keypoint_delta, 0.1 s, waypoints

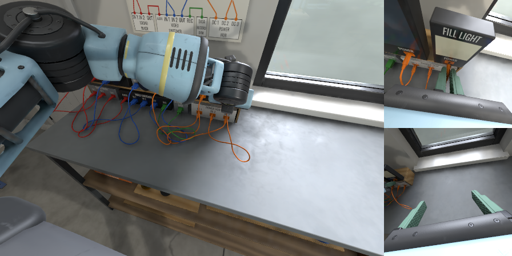R 432 167 154, 10 71 70, 99 1 -15, 110. L 125 315 424, 20 72 67, 96 0 -29, 10. Base. Head 17 46. Camera 430, 0 72 70, 100 0 0

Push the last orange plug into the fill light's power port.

R500499501 L502501510492498505511498500 B500500500 E499500
